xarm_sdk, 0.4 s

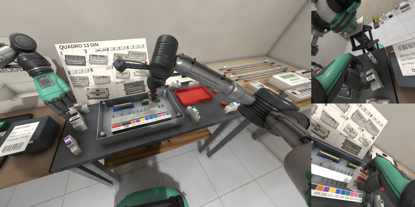R 473 -58 139, 0 0 -100, 100 -6 0, 23, tips 15 21 124, 14 73 125, 6 45 63, -10 43 56, -22 41 51. L 448 282 114, 1 0 -100, 84 54 1, 34, tips 15 -13 124, 15 -80 126, 6 -43 74, -10 -40 66, -21 -39 60. Base. Head -9 38. Camera 145 -13 425, 68 -12 -72, -15 -99 2
right.set_servo_cartesian([473.0, -58.3, 139.5, -179.7, -0.3, 86.7])
right.set_gripper_position(203)
right.move_thumb(15.1, 20.9, 124.2)
right.move_index(14.2, 72.9, 125.2)
right.move_middle(6.2, 44.6, 62.9)
right.move_ring(-9.9, 43.0, 55.6)
right.move_little(-21.7, 41.3, 50.8)
left.set_servo_cartesian([447.7, 282.0, 113.9, 179.7, 0.1, 122.6])
left.set_gripper_position(299)
left.move_thumb(15.3, -13.1, 124.4)
left.move_index(15.5, -80.4, 125.6)
left.move_middle(6.0, -43.5, 74.3)
left.move_ring(-9.8, -39.9, 65.9)
left.move_little(-21.4, -39.2, 59.6)
base.move(0.0, 0.0, 0.0)
head.move(-8.9, 38.1)

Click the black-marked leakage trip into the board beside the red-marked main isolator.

right.set_servo_cartesian([462.8, 55.8, 140.1, -180.1, -0.5, 94.3])
right.set_gripper_position(65)
right.move_thumb(17.0, 42.7, 119.2)
right.move_index(17.8, 51.4, 120.0)
right.move_middle(6.2, 44.1, 63.6)
right.move_ring(-10.0, 43.2, 55.5)
right.move_little(-21.1, 40.9, 51.6)
left.set_servo_cartesian([447.4, 282.2, 114.2, 179.6, 0.1, 122.6])
left.set_gripper_position(307)
left.move_thumb(15.3, -12.3, 124.8)
left.move_index(15.5, -80.6, 125.7)
left.move_middle(6.0, -43.5, 74.5)
left.move_ring(-9.9, -40.0, 65.3)
left.move_little(-21.0, -39.1, 59.0)
head.move(-8.8, 38.0)
